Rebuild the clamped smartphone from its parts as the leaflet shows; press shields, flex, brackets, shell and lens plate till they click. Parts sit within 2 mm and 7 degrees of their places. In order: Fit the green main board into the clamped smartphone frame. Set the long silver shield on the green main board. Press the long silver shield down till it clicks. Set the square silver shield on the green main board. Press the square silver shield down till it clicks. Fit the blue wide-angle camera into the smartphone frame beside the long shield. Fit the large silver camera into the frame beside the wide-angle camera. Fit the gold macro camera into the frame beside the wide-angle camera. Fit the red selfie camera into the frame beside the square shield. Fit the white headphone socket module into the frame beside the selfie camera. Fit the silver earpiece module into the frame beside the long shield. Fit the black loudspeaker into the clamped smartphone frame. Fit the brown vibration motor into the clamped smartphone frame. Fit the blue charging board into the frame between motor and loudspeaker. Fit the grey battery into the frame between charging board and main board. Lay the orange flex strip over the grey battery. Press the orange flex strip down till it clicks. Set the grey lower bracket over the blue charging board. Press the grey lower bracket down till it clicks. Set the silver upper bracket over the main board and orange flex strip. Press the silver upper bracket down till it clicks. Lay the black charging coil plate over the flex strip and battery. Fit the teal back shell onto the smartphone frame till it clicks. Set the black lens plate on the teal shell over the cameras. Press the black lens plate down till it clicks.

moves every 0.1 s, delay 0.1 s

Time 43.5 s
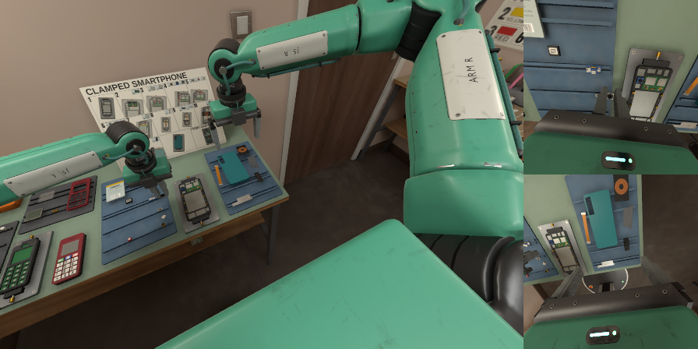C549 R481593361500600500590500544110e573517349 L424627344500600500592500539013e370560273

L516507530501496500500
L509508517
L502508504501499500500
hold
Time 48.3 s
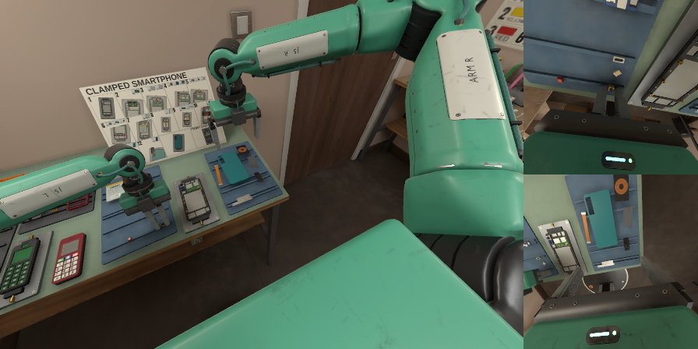C549 R481593361500600500590500544110e573517349 L427634316517594471587500549016e361568260

L501500499500500500491
hold
L500499499
hold
L500499499500500500497
L500500499500500500504
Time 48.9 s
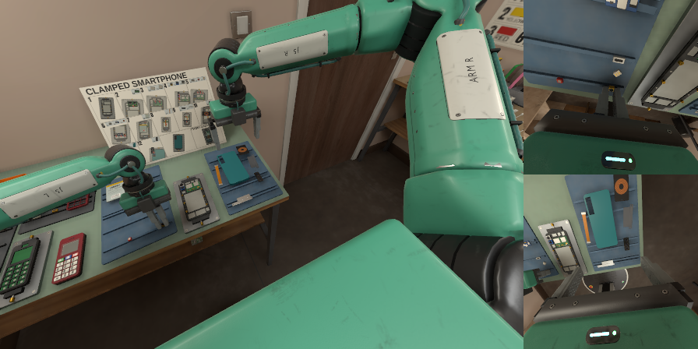C549 R481593361500600500590500544110e573517349 L427634316517594470587500549009e361568260

L500502499
hold
hold
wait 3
L501492499
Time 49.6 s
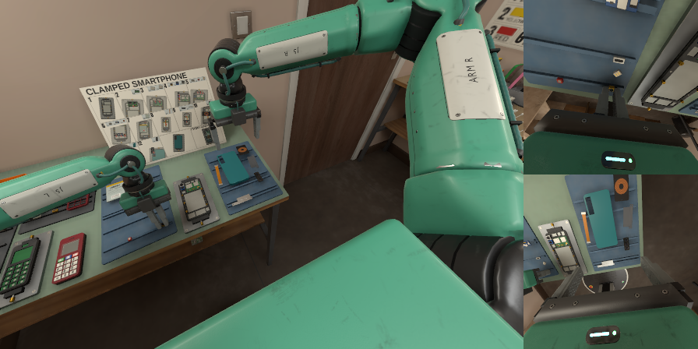C549 R481593361500600500590500544110e573518349 L427634316517594470587500549009e361568261

L501483502
L504482516501501499500
L509487531502502497500
L512491544503502495500
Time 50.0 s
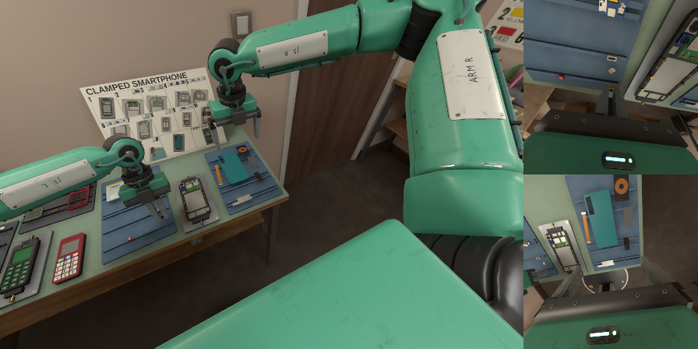C549 R481593361500600500590500544110e573517349 L429628324518594471588497547009e364566265

L513495551503502494500
L512501548503503495500
L510505539504502496500
L506507522503501498500
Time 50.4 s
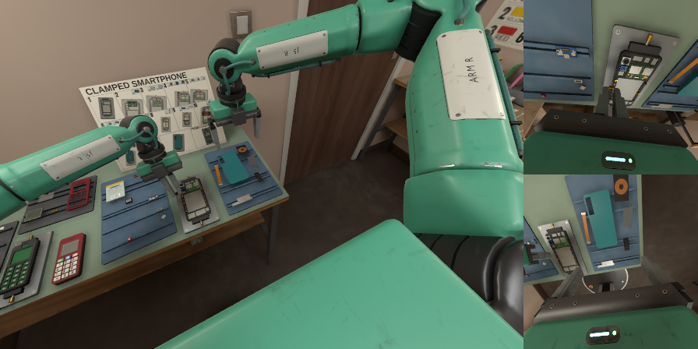C549 R481593361500600500590500544110e573517349 L434628344525593474589489544009e375568277

L502507506
L499505499
hold
hold
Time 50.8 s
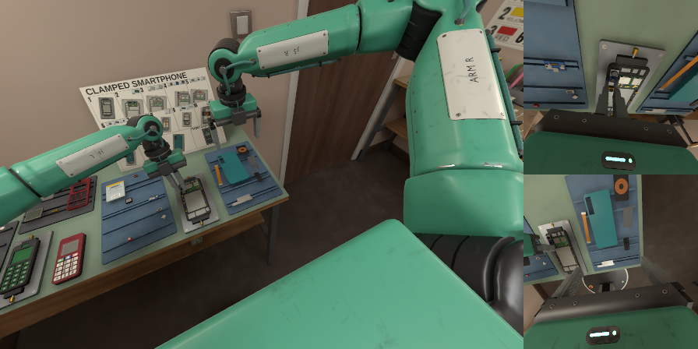C549 R481593361500600500590500544110e573517349 L434630346525593475589488543009e376570278

hold
L500501499
L500503498
L500504498
L500503499
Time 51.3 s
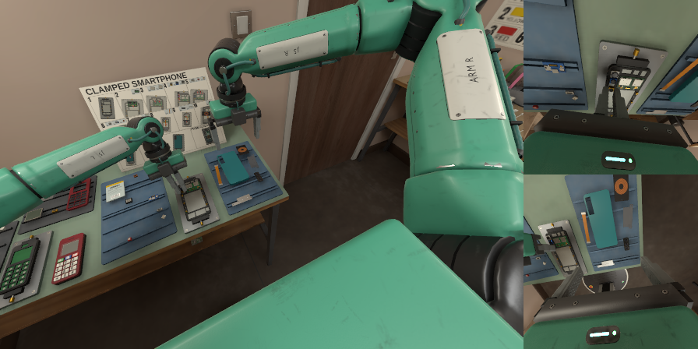C549 R481593361500600500590500544110e573517349 L434631345525593475589488543009e376570278

L500503499
L500503499
hold
hold
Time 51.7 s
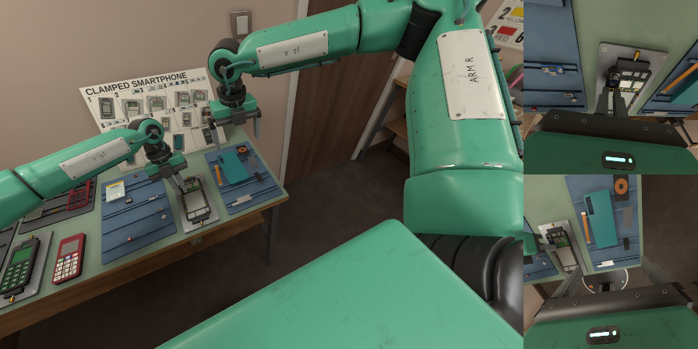C549 R481593361500600500590500544110e573517349 L434633346525593475589488543009e376571278

hold
L500500499500500500510
L500500499500500500503
L500497499e501497501
L501492499e501494502
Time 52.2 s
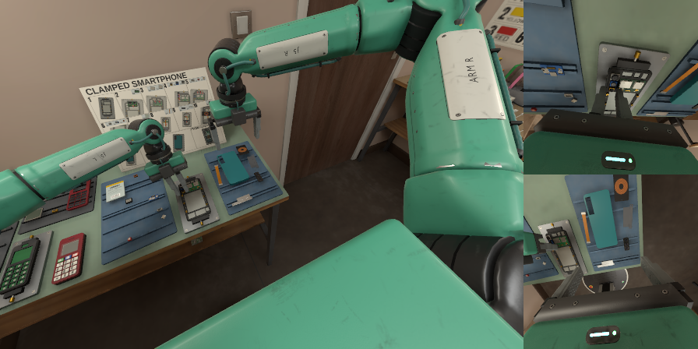C549 R481593361500600500590500544110e573517349 L434633346525593475589488544013e376571278

L494488490502500502500
L483486475504499505500
L472488462507498507503
L465491452509498509500
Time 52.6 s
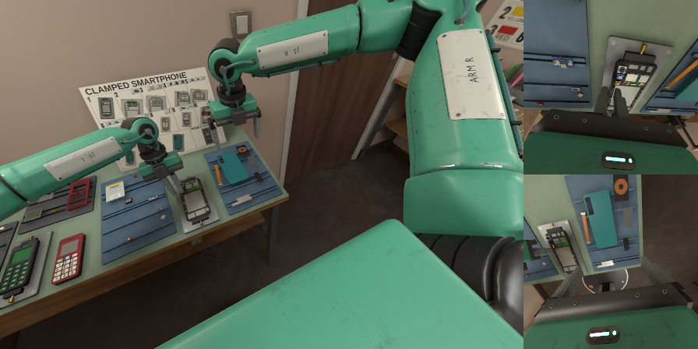C549 R481593361500600500590500544110e572517349 L431629341522595478589490544012e371567273

L462496448509498510500
L462500447509498510500
L465504452509498509500e472492447
L469508458507498508500
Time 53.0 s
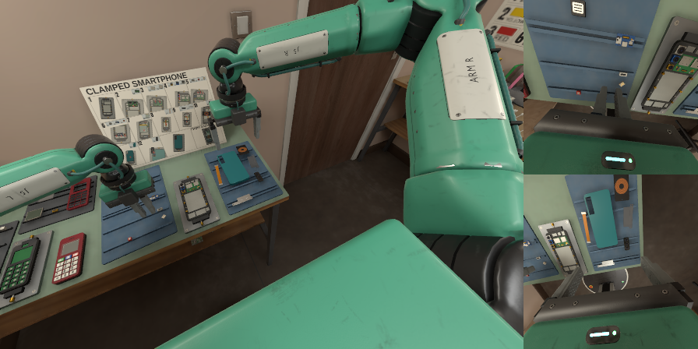C549 R481593361500600500590500544110e573517349 L415627319508599493589496546015e354562250

L479510469505498505500
L492511486502499502500
L498509497
hold
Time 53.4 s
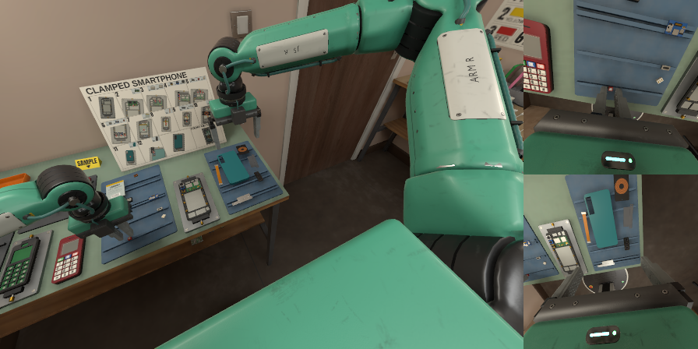C549 R481592361500600500590500544110e573517350 L406631307501600501588499548015e348561235

hold
hold
hold
hold
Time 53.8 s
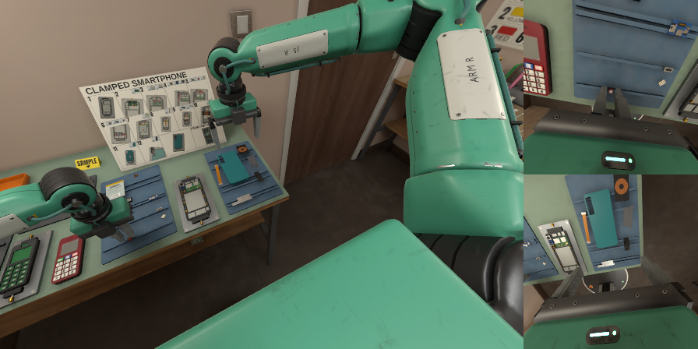C549 R481593361500600500590500544110e573517349 L406632307500600501588499548015e348562235

L501499500
hold
L501499500
hold
hold
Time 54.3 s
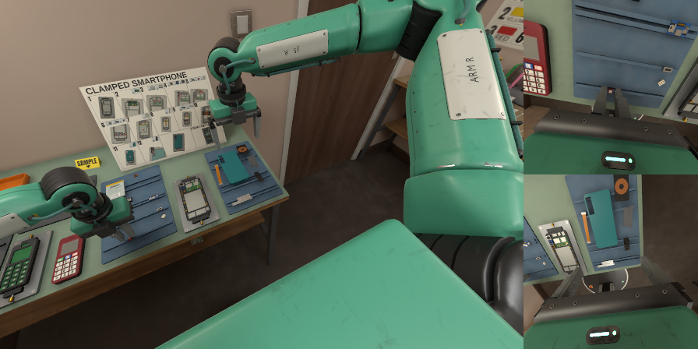C549 R481593361500600500590500544110e573517349 L406632307500600501588499548015e348562235

L501502499500497500500
L501505499500495500500
L501505499500496500500
L500504500
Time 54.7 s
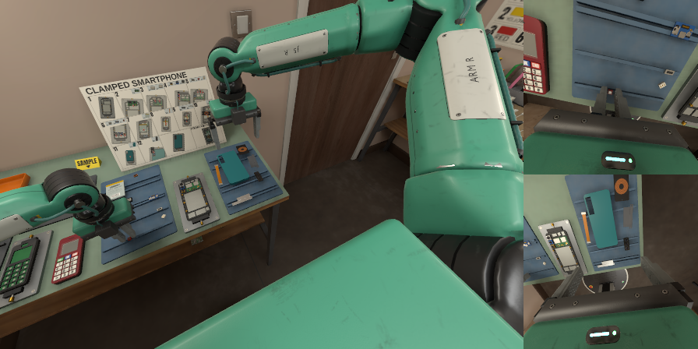C549 R481593361500600500590500544110e573517349 L406634307500600500585499552015e348563236

hold
hold
L501499499500500500492
hold
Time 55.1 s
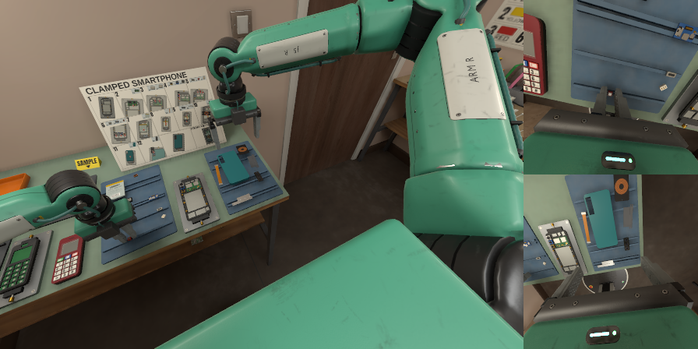C549 R481593361500600500590500544110e573517349 L406635307500600500585499553011e348563236

hold
hold
hold
L500500499501500500497
L500501499
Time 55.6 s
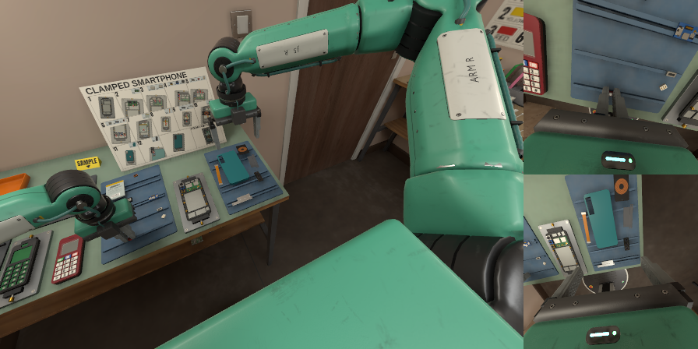C549 R481593361500600500590500544110e573517349 L406635307500600500585499553008e348563236

L501502499
hold
hold
L500492499
L502484502
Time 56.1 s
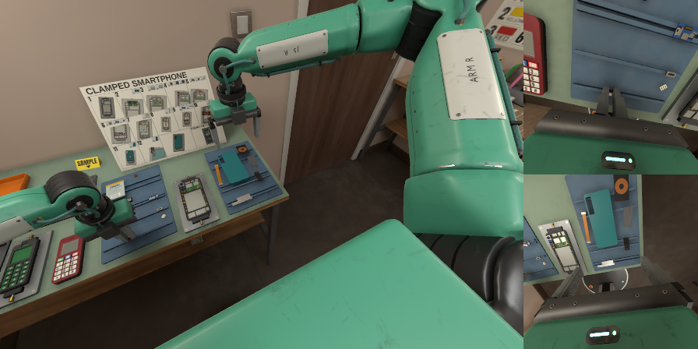C549 R481593361500600500590500544110e573517349 L406635307500600501585499553008e348563236

L511483516500501501500
L521487531500502501500
L528491544500503500500
L532493551500503500500e529498555
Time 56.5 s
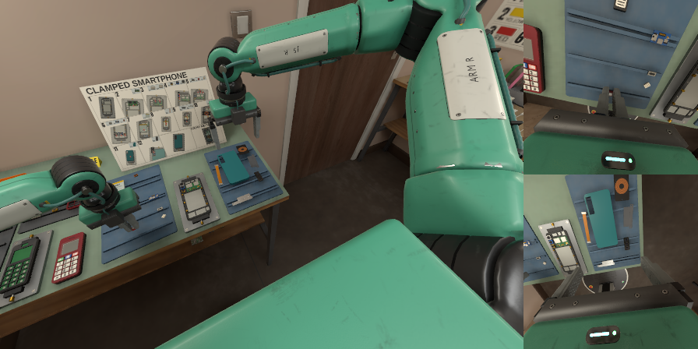C549 R481592361500600500590500544110e573517349 L412628317500600501586500551008e353561249

L534495553500503500500e535498557
L535497554500503500500e537501552
L535499554501503500500e540504548
L533500552e542505544
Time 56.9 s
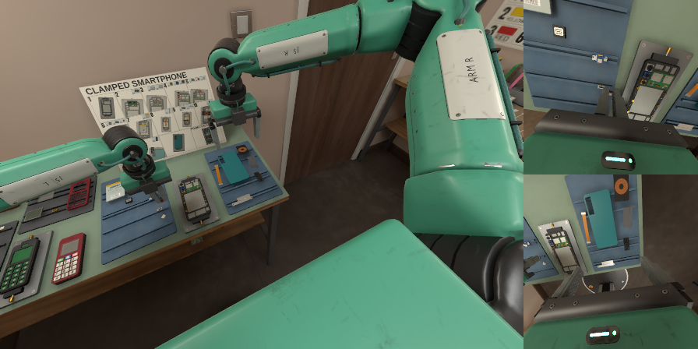C549 R481593361500600500590500544110e572517349 L426628340500600500588500547008e370562272

L529504545501502500500e540505537
L524506537501503500500
L513507521
L503508506
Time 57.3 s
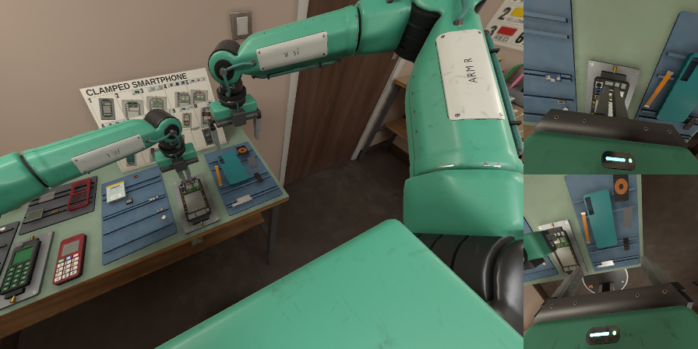C549 R481594361500600500590500544110e572518349 L438630359500600500590500543008e384564284

L498505499
hold
hold
hold
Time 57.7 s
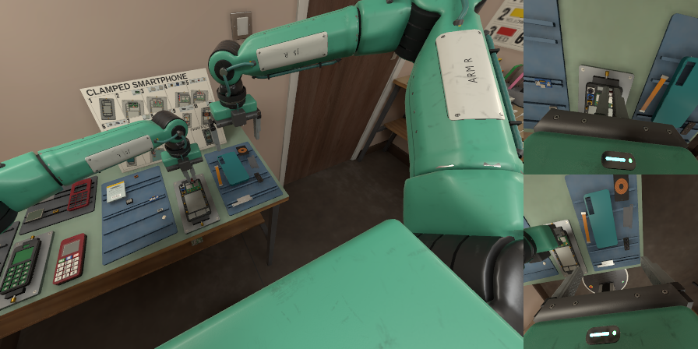C549 R481594361500600500590500544110e573518349 L438632360500600501590500543008e384565285

hold
hold
L499499498
hold
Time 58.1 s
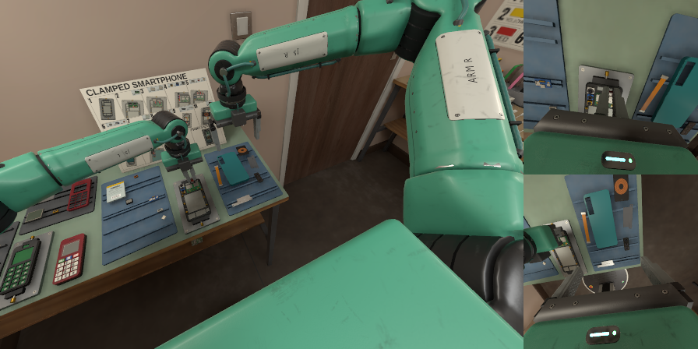C549 R481594361500600500590500544110e572518349 L438632360500600501590500543008e384565285

hold
hold
Re498506500 L499501499
L499504499
L499504499
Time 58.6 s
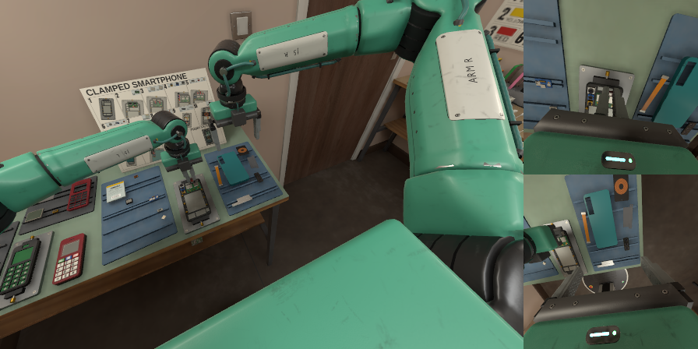C549 R481592361500600500590500544110e573517349 L438631360500600501590500544008e383565284

L499502499
L500503498
L500503499
hold
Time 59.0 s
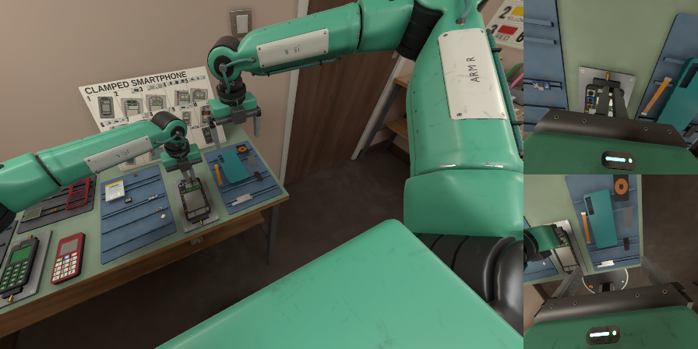C549 R481592361500600500590500544110e573517349 L438632360500600501590500544008e383565284

hold
hold
L500501498500500500503
hold
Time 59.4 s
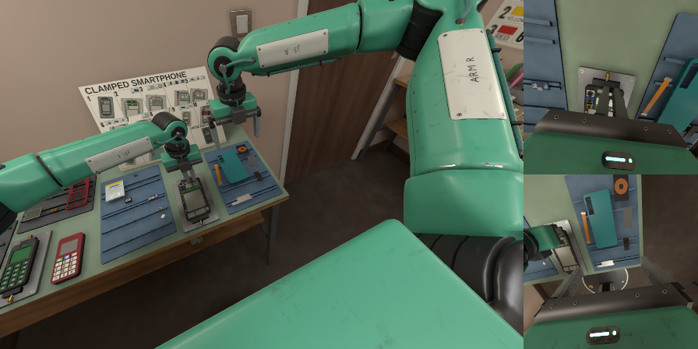C549 R481592361500600500590500544110e573517349 L438633360500600501590500543008e383565284

L500496499
L500488499
L497483491500494500500
L491484478500484500500
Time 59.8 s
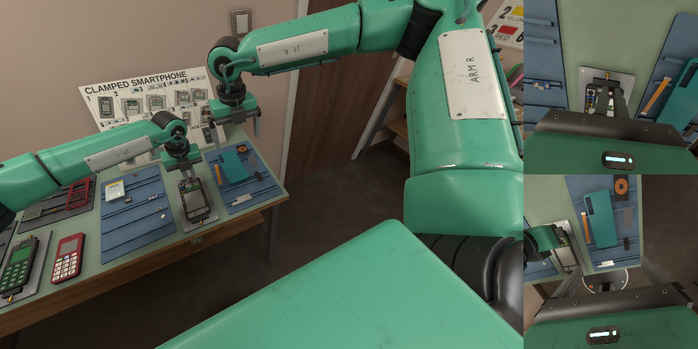C549 R481592361500600500590500544110e573517349 L438631359500600500590500543011e383564284

L486489466500476500507
L483493457500470500500
L482497453500466500500
L482501453500465500500
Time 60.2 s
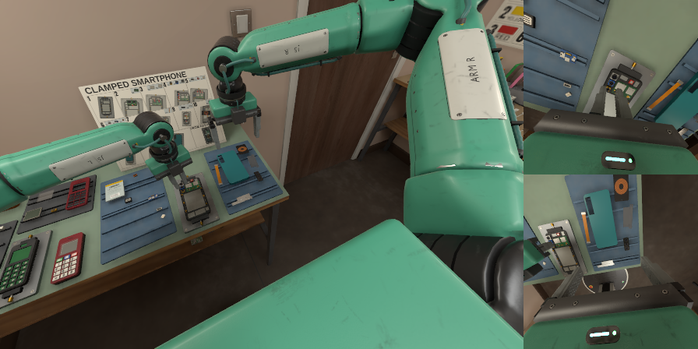C549 R481592361500600500590500544110e573517349 L433626346500600501570500571018e373562275

L483506455500467500500
L485510461499472499500
L490512472499481499500
L496512487500492500500
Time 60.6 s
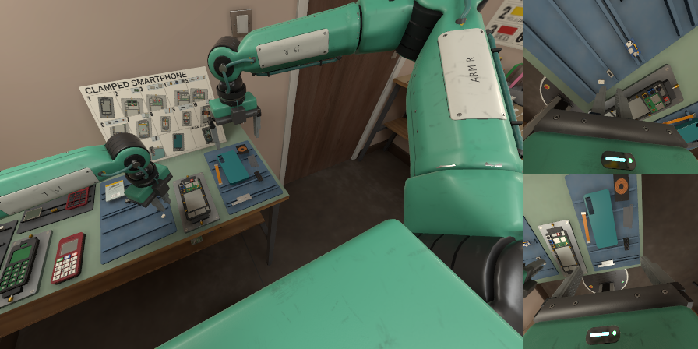C549 R481592361500600500590500544110e573517349 L425629328500600501529499596018e361563261

L499509497
hold
L501500499499500500500
hold
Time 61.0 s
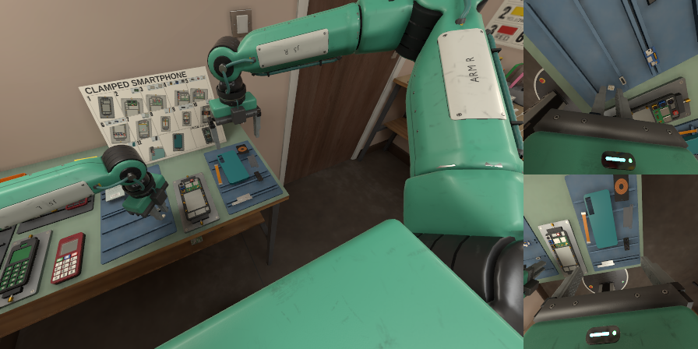C549 R481592361500600500590500544110e573517349 L424633325500600501522499598018e359565259

hold
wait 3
L501499500
hold
hold
